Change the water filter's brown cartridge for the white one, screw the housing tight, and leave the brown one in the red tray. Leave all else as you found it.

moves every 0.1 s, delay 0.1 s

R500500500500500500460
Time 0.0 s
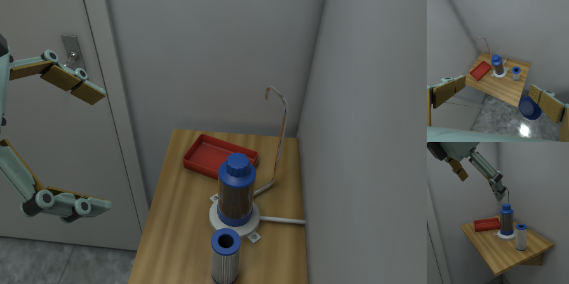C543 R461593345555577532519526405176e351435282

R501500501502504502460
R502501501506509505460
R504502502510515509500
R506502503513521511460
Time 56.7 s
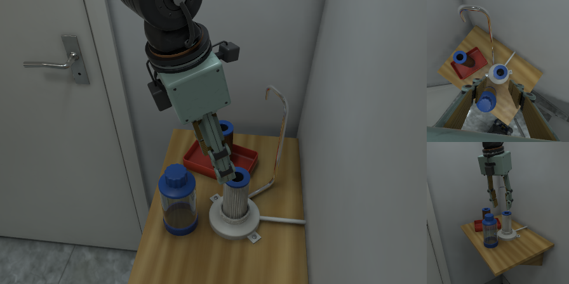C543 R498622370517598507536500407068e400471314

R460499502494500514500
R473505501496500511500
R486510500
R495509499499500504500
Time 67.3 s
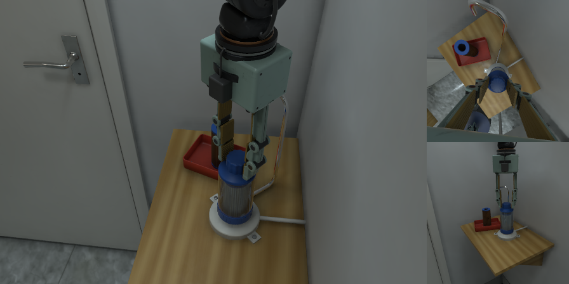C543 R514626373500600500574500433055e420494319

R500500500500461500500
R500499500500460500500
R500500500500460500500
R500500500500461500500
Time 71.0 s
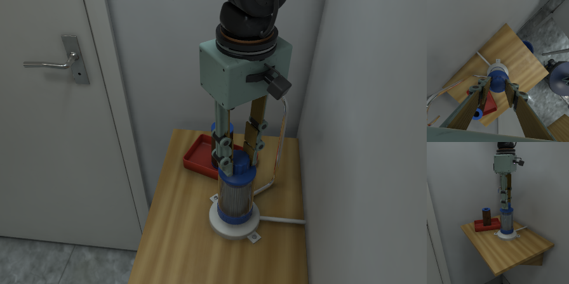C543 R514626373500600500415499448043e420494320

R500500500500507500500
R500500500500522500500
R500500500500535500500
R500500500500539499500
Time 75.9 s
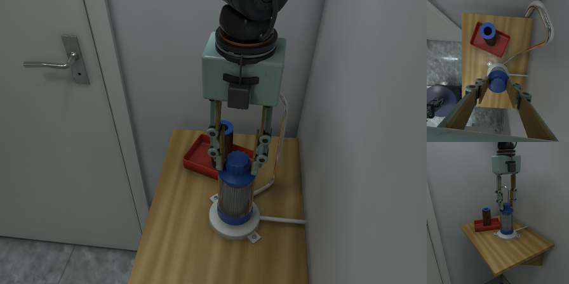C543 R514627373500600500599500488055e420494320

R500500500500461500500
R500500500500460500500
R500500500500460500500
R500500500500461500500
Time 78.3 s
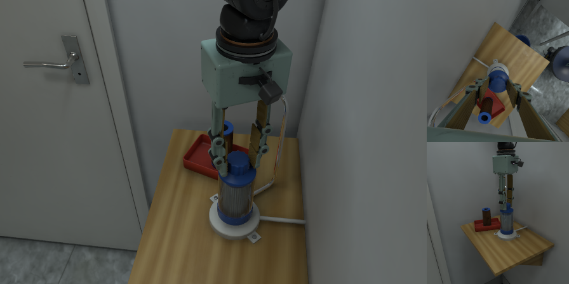C543 R514627373500600500411500455055e420494320

R500500500500491500500
hold
R500500500500501500479
hold
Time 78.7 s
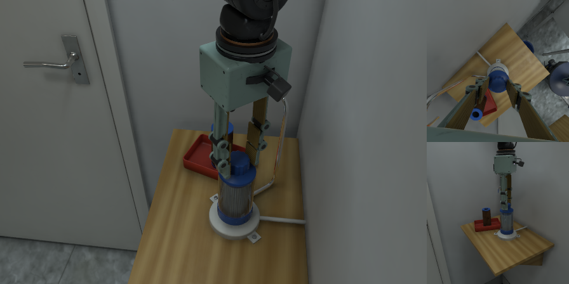C543 R514627373500600500415500447055e420494320

hold
hold
R500500500500502500500
R500500500500515500500
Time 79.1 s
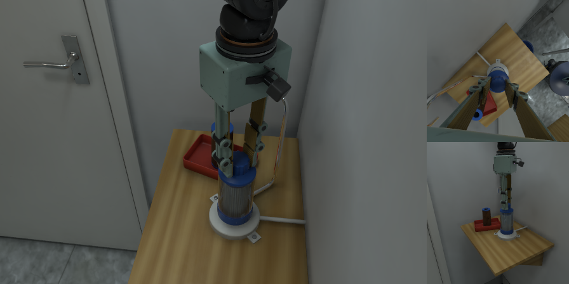C543 R514627373500600500414500448043e420494320

R500500500500531500500
R500500500500539500500
R500500500500540500500
R500500500500539500500
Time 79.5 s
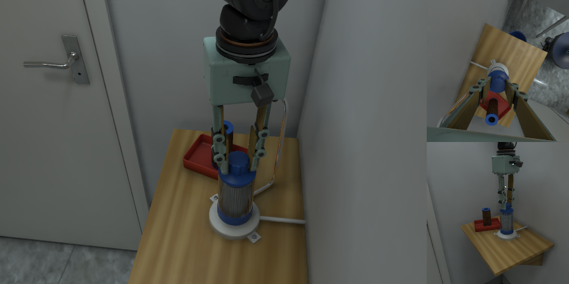C543 R514627373500600500400500493042e420494320

R500500500500539499500
R500500500500540499500
R500500500500540500500
R500500500500539499500
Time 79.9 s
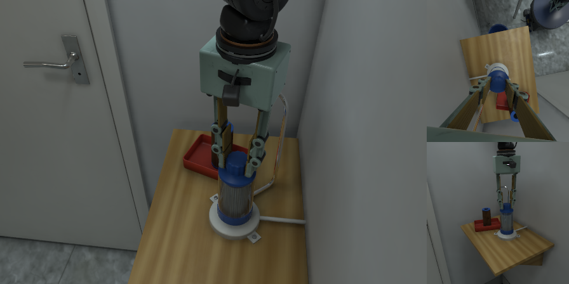C543 R514627373500600500418500557042e420494320

R500500500500539499500
R500500500500540500500
R500500500499540500500
R500500500499540500500
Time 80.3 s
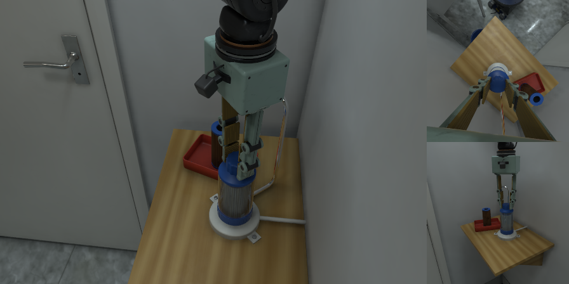C543 R514627373500600500459500591042e420494320

R500500500500539500500
R500500500500539500500
R500500500500540500500
R500500500500540500500
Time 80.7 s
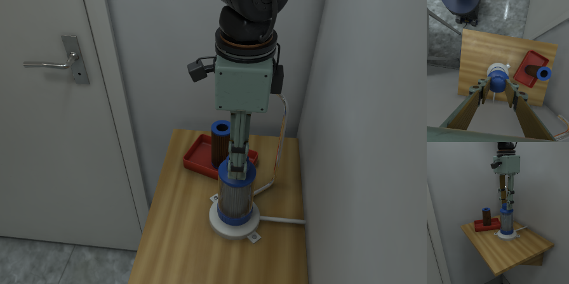C543 R514628373500600500526500597042e420494320

R500500500500539500500
R500500500500539500500
R500500500500540500500
R500500500500540500500
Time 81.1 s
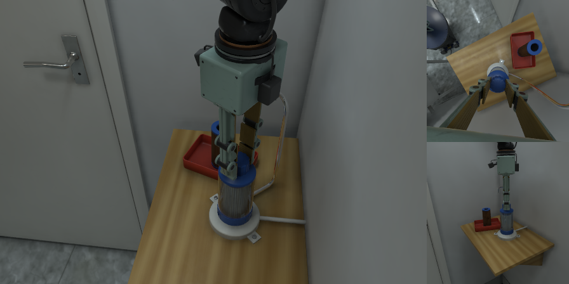C543 R514628373500600500577500564042e420494320

R500500500500540500500
R500500500500539500500
R500501500500539500500
R501501500500539500500
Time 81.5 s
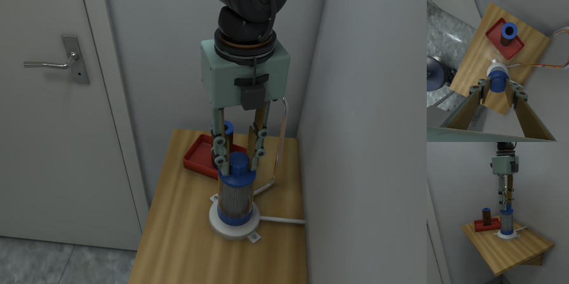C543 R514628373500600500600500509042e420494320

R501501500500540500500
R500501500500540500500
R500501500500540500500
R500501500500539500500
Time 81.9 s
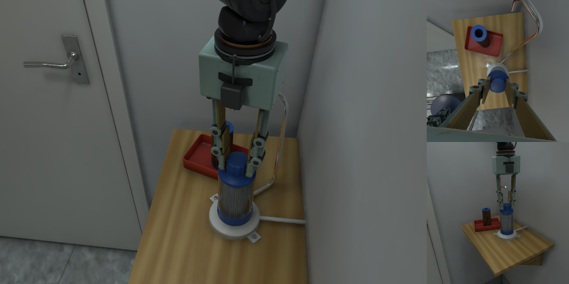C543 R514628373500600500590500457042e420494320

R500501500500534500500
R500500500500519500500
R501500500500506500500
hold
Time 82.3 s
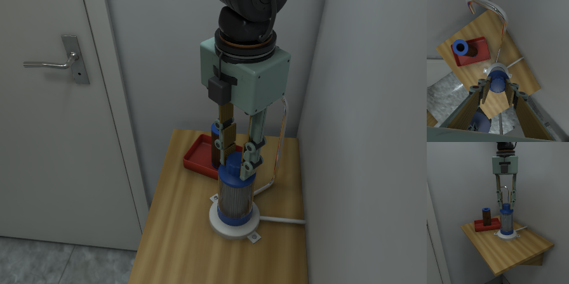C543 R514628373500600500566500425042e420494320

hold
R500500500500500500512
hold
hold
hold
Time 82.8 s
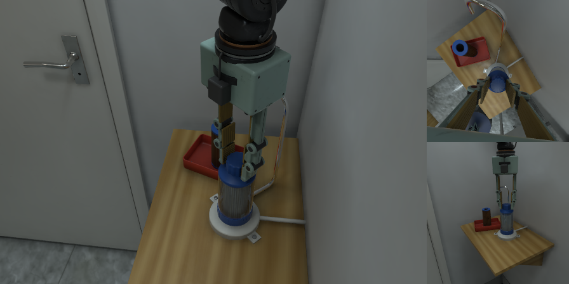C543 R514628373500600500566500425055e420494320

hold
hold
R500500500500495500500
R500500500500479500500
R500500500500465500500
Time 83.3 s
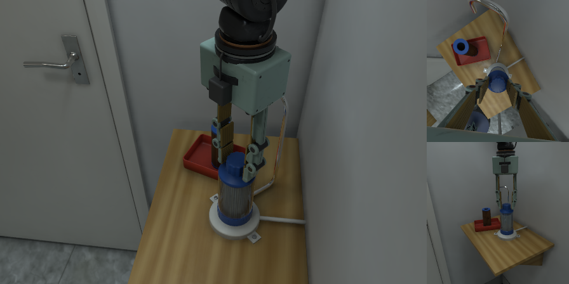C543 R514628373500600500576500435055e420494320

R500500500500460500500
R500500500500460500500
R500500500500460500500
R500500500500460500500
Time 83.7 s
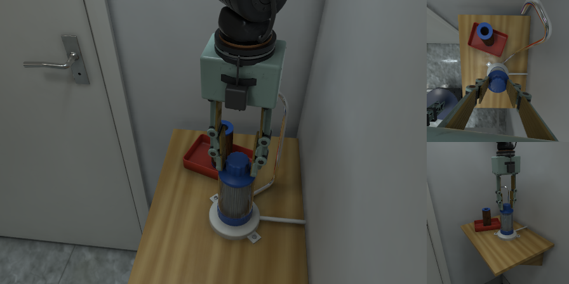C543 R514628373500600500599500483055e420494320

R500500500500459501500
R500500500500460501500
R501500500500460500500
R500500500500460500500
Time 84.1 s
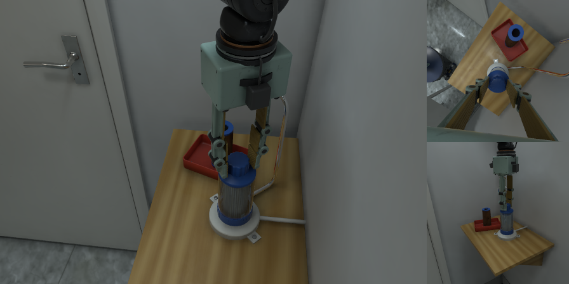C543 R514628373500600500590500543055e420495320

R500500500500460500500
R500501500500460500500
R500500500500460500500
R500500500500460500500
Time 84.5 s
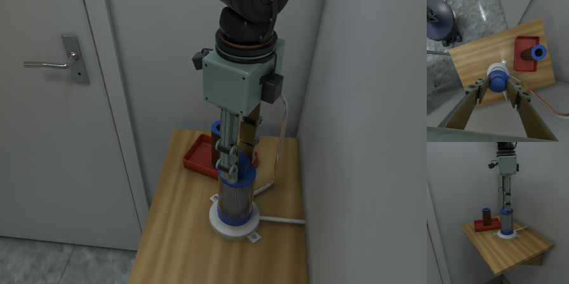C543 R514628373500600500541500591055e420495320

R500500500500460500500
R500500500500460500500
R500500500500460500500
R500500500500460500500
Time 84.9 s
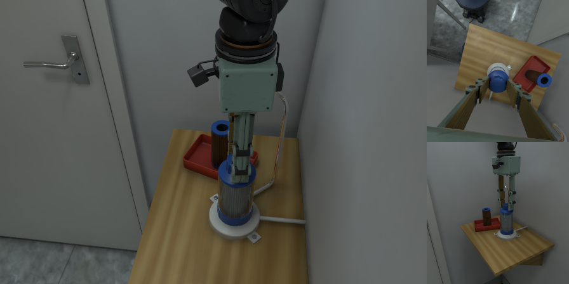C543 R514628373500600500480500598055e420494320

R500500500500460500500
R500500500500460500500
R500500500500460500500
R500500500500460500500
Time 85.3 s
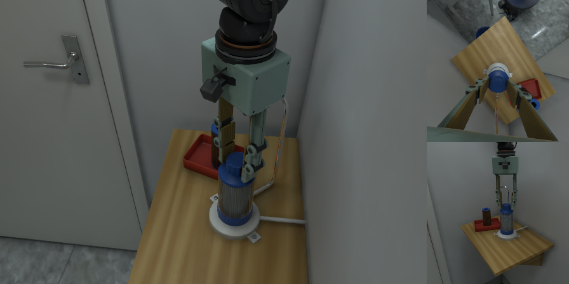C543 R514628373500600500433500574055e420494320

R500500500500460500500
R500500500500460500500
R500500500500460500500
R500500500500460500500
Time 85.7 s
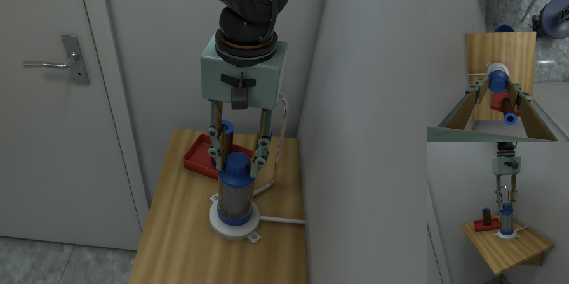C543 R514628373500600500402500521055e420494320

R500500500500459500500
R500500500500460500500
R500500500500460500500
R500500500500469500500
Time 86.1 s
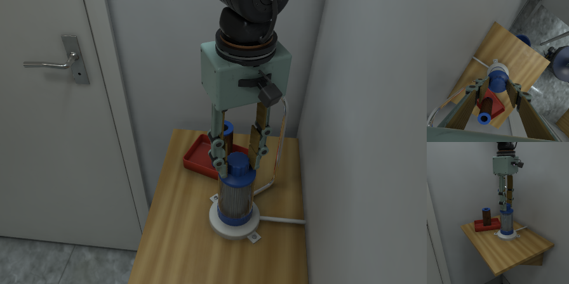C543 R514628373500600500412500453055e420495320

R500500500500486500500
hold
hold
R500500500500500500476
hold
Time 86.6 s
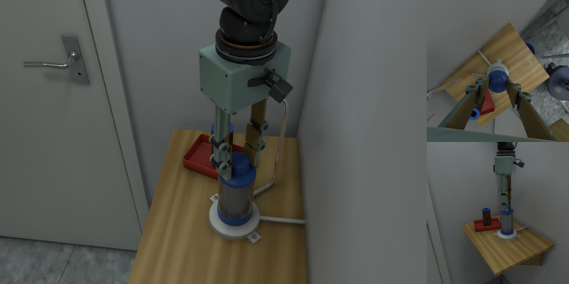C543 R514628373500600500419500442055e420495320

hold
hold
hold
hold
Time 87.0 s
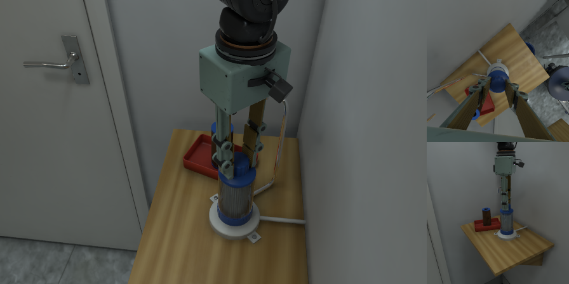C543 R514628373500600500419500442043e420495320

R500500500500510500500
R500500500500526500500
R500500500500536500500
R500500500500540500500
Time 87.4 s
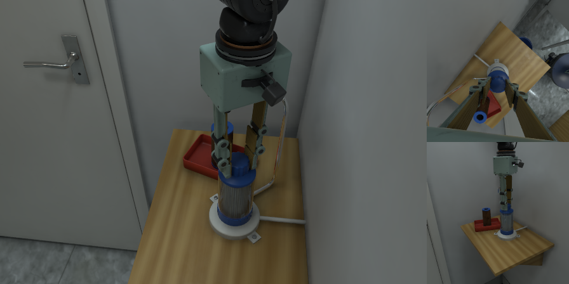C543 R514628373500600500406500465042e420495320

R500500500500540500500
R500500500500540500500
R500500500500540500500
R500500500500539500500
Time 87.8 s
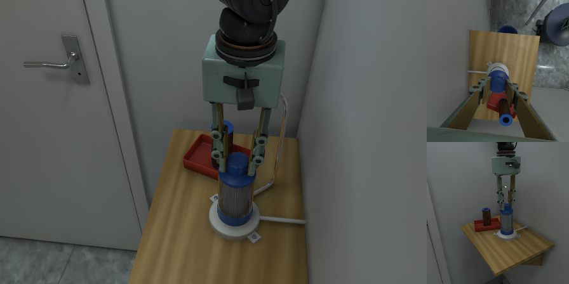C543 R514628373500600500403500526042e420495320

R500500500500539500500
R500500500500540500500
R500500500500540500500
R500500500500540500500
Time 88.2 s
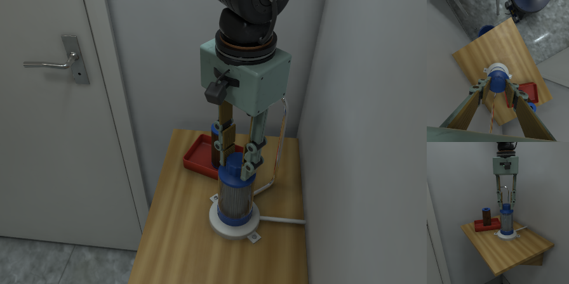C543 R514628373500600500441500581042e420494320

R500499500500540500500
R500499500500540500500
R500499500500540500500
R500499500500540500500
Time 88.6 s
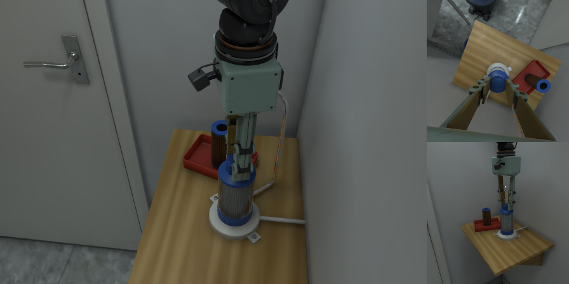C543 R514628373500600500499500600042e420494320

R500499500500539500500
R500499500500539500500
R500499500500540500500
R500499500500540500500
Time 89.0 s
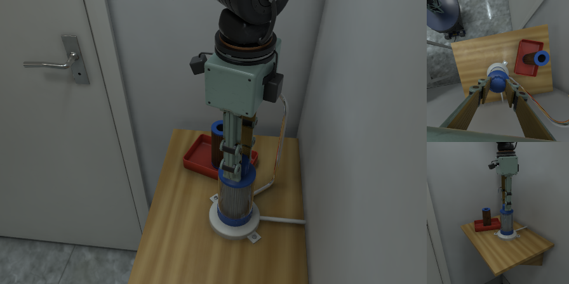C543 R514629373500600500557500582042e420494320

R500499500500540500500
R500499500500540500500
R500499500500539500500
R500499500500534500500
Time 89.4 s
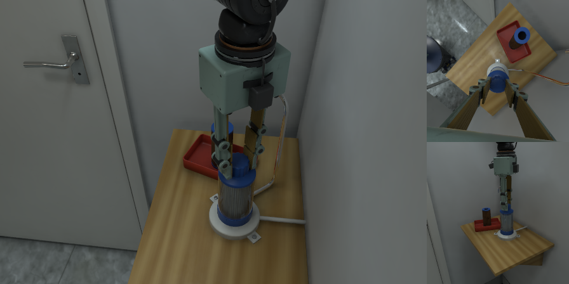C543 R514629373500600500594500535042e420494320

R500499500500529500500
R500499500500528500500
R500499500500527500500
R500499500500527500500
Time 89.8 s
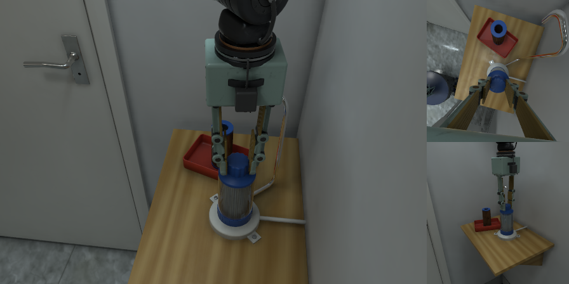C543 R514629373500600500600500493042e420495320

R500499500500528500500
R500499500500529500500
R500499500500528500500
R500500500500518500500
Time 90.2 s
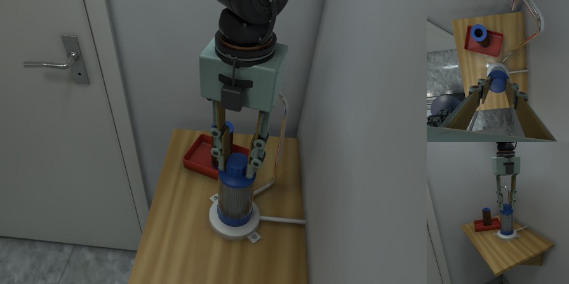C543 R514629373500600500591500459043e420495320

hold
hold
R500500500500503500521
hold
hold
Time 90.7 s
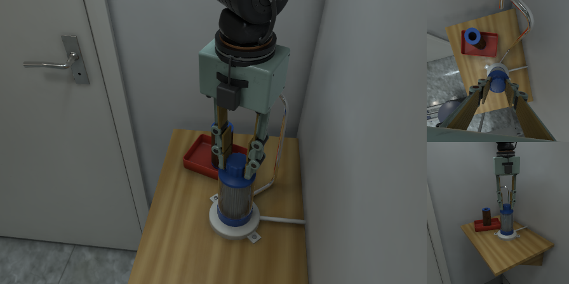C543 R514629373500600500587500451042e420495320

hold
hold
hold
R500498500500501500536
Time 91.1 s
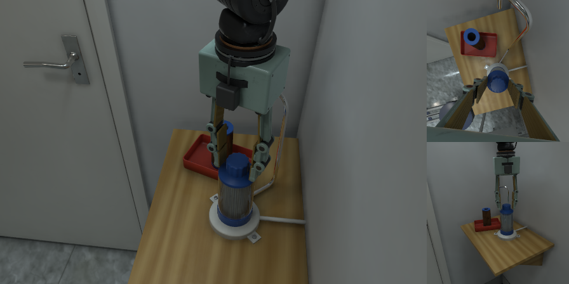C543 R514629373500600500586500449064e420495320

R500489500
R499477499
R495463497502500498500
R489457494503500495500
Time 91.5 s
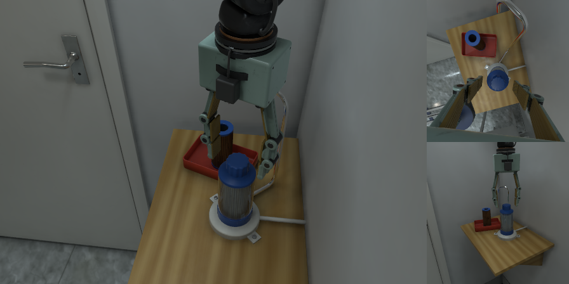C543 R513622372501600500586500449100e417489318

R482461490504500492500
R479472488505500490500
R479479487506500490500
R481481489505499492500
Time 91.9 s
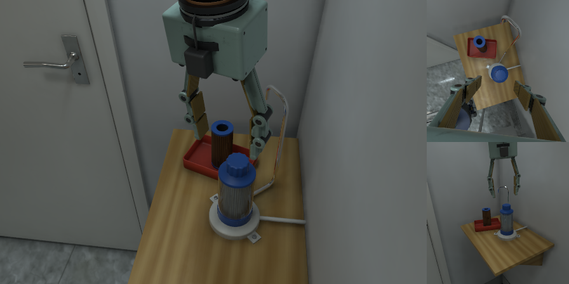C543 R506607368514599507585492448100e400468308

R486487493503500495500
R494494497501500498500
R499499499
hold
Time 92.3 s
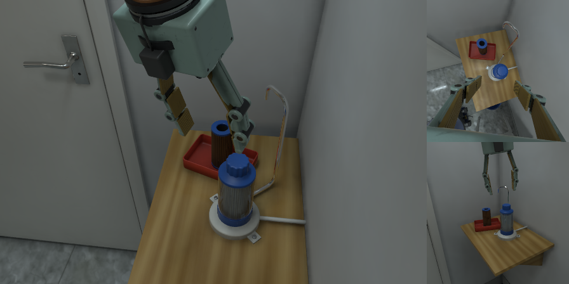C543 R501602365522597512585487448100e393462305

hold
hold
hold
hold
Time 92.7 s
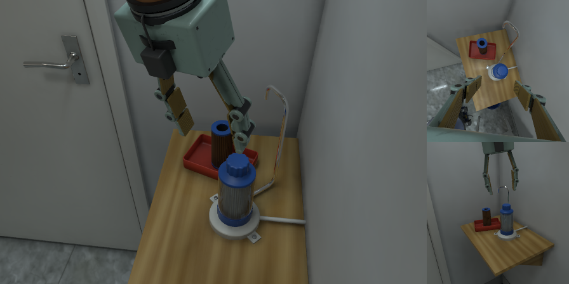C543 R501602365521597512585488448100e393462305

hold
hold
hold
hold
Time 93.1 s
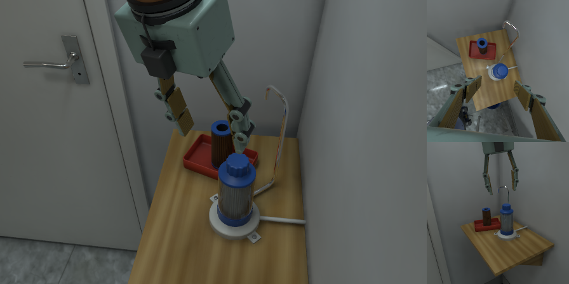C543 R501602365521597512585488448100e393462305

hold
hold
hold
hold
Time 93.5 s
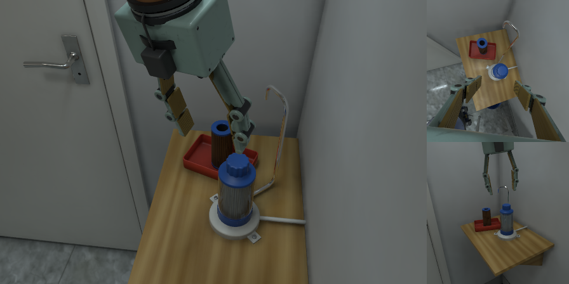C543 R501602365521597512585488448100e393462305

done
